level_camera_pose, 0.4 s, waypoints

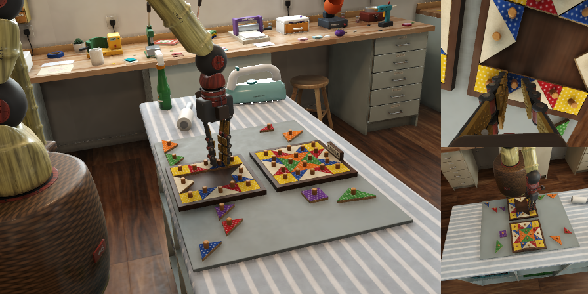R -44 551 1128, 0 100 -1, -84 -1 -54, 23. Base. Camera 597, -3 42 91, 100 7 0
R489638532500600499416499446023 B500500500

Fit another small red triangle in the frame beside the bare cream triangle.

R490633534500600499416499446023
